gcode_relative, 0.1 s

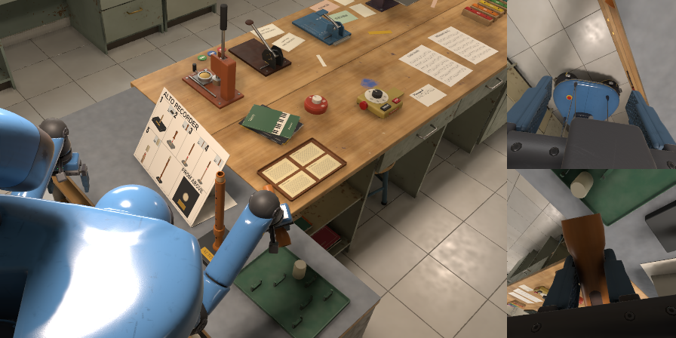R 426 -558 248, 37 -30 -88, -4 94 -34, 32. L 636 54 219, 0 0 -100, 0 -100 0, 94. Base. Camera -480 -320 1409, 70 -12 -71, -10 -99 6

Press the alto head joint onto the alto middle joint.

T1 G91 G1 X6.8 Y7.4 Z15.7 A-1.0 B-3.3 C-2.5 S0.3
